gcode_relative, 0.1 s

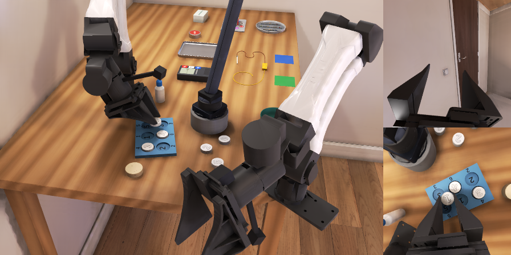R 127 -72 47, -27 37 -89, 81 59 0, 29. L 359 301 91, 95 -17 -27, 25 92 31, 75. Camera 618 561 612, -56 -57 -60, -71 70 0

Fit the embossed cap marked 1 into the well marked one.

T1 G91 G1 X9.4 Y2.5 Z-0.8 A0.0 B0.0 C0.0 S26.4
